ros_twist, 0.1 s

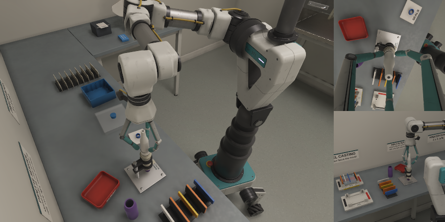R 490 113 173, 0 0 -100, -100 -9 0, 35, tips 0 -24 200, 21 12 199, -21 12 200. Camera 529 512 732, -19 -68 -71, -96 26 1

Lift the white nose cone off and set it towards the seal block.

twist: {linear: {x: 0.004, y: -0.006, z: 0.005}, angular: {x: 0.01, y: 0.01, z: -2.23}}
gripper: {position: 0.035}
thumb: {thumb_x: 0.000, thumb_y: 0.000, thumb_z: 0.000}
index: {index_x: 0.000, index_y: 0.000, index_z: 0.000}
middle: {middle_x: 0.000, middle_y: 0.000, middle_z: 0.000}
